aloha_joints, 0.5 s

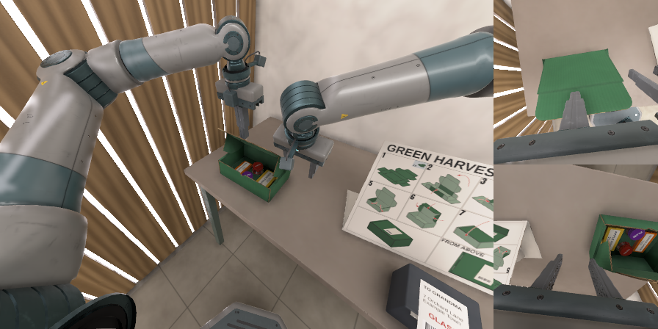R joints 118 17 -105 121 -91 87 127, 539 -61 171, 39 -19 -90, 43 90 0, 62. L joints 107 34 -85 104 101 -95 46, 598 133 232, 13 -6 -99, -42 -91 0, 0. Torso joints 596. Base. Head 13 42. Camera 136 18 528, 72 17 -67, 23 -97 0
[1.860, 0.596, -1.483, 1.811, 1.758, -1.651, 0.803, 0.00, 2.059, 0.301, -1.833, 2.120, -1.593, 1.512, 2.220, 0.48, 0.596, 0.000, 0.000, 0.000, 0.228, 0.734]

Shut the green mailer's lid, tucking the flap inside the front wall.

[1.771, 0.726, -1.509, 2.086, 1.681, -1.580, 0.933, 0.00, 1.879, 0.333, -1.768, 1.492, -1.323, 1.499, 1.561, 0.55, 0.596, 0.000, 0.000, 0.000, 0.229, 0.733]
